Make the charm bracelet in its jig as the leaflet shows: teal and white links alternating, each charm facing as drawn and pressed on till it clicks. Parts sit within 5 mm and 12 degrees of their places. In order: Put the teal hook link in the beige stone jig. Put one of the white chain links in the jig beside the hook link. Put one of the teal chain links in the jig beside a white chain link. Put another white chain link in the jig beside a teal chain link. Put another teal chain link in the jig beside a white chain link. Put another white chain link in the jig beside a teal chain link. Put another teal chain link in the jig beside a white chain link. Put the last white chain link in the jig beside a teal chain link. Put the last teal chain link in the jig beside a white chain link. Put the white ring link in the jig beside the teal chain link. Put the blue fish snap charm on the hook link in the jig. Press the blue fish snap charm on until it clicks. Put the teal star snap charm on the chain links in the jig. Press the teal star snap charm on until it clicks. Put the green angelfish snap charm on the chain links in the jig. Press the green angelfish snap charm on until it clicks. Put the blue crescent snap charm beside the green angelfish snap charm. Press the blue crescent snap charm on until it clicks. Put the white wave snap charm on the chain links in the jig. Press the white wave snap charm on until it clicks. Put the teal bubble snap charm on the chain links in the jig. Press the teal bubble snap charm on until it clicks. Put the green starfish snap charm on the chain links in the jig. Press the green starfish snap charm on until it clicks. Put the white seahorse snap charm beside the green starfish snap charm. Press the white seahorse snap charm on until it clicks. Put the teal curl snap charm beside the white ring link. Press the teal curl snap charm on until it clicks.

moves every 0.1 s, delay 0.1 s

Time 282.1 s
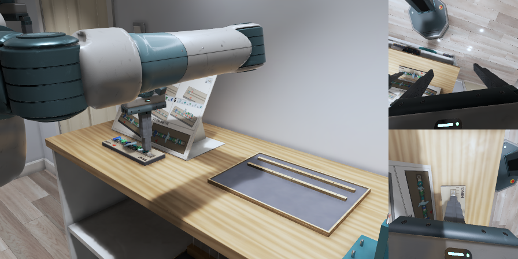C520 R463604496500600500419500441000e527520442 L363539514500600500406500534128e282491496

R500478499500500501540
R500457499500499501540
R499444500500498500540e500467498
R496444502500496500540
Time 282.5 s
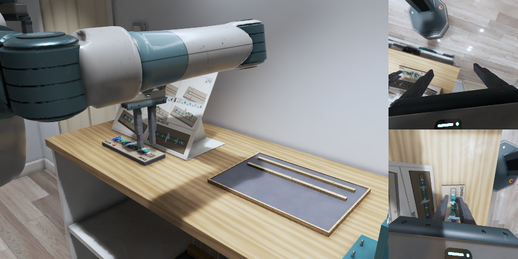C520 R463598496500600500419500441040e528517441 L363540515500600500406500534128e282491496

R489445509500494500540
R482447517500493500540
R476461523499492500532
R474479525500492500500
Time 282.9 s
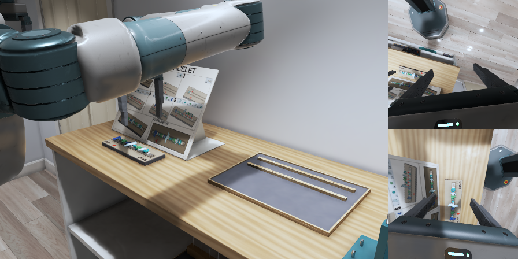C520 R460579499500600500423500436120e525506443 L363539514500600500406500534128e282491496

R480499518500493500500
R489509509500495500500
R497510502500497500500
hold
